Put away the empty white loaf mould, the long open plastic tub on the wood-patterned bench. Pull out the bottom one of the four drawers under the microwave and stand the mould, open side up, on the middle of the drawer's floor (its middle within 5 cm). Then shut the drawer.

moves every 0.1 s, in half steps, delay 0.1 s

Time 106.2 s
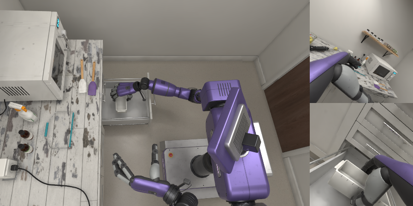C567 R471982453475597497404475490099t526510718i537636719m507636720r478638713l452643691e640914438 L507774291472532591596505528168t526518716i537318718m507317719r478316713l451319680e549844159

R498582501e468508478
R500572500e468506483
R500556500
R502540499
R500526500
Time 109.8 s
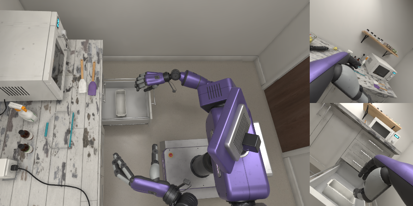C567 R521938461448585493416448487056t527540718i536622719m507623719r478623713l452627691e702896441 L507774291473532591596505527168t526518716i537318718m507317719r478316713l451319680e549844159

R601510499495500503500i500502500m500501500e561480452
R598520498495500503500e551488442
R595534495496500502500t500499500m500501500e549476456
R592542494496500500500e554454487
R590552495496502500500e549458485
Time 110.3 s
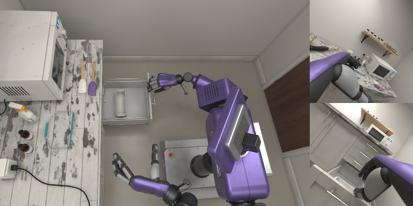C567 R549941461443582493419442489055t526542718i536623719m507623719r478623713l452627691e722890422 L507774291473532591596505527168t526518716i537318718m507317719r478316713l451319680e549844159

R588562494496502502500e529486457
R580574494496502502500
R571580494496502502500
R557588492496504502500
R543592491499504503500e482520471
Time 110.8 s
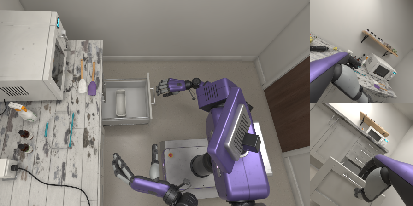C567 R569956459438578493422438492055t526541717i536623719m507623719r478623713l452627691e729889401 L507774291473532591596505527168t526518716i537318718m507317719r478316713l451319680e549844159

R524586490499502503500e486512499
R511574492498502501500e488510515
R501554493500502500500e494504523
R498536496501502497500e501498527
R499514498
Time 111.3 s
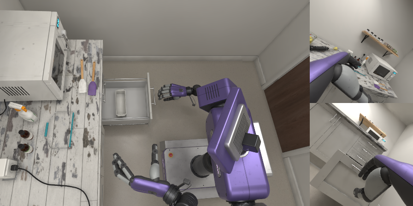C567 R574977457432573496427432495055t526541717i536623719m507623719r478623713l452627691e724895393 L507774291473532591596505527168t526518716i537318718m507317719r478316713l451319680e549844159

hold
hold
hold
hold
R502500499
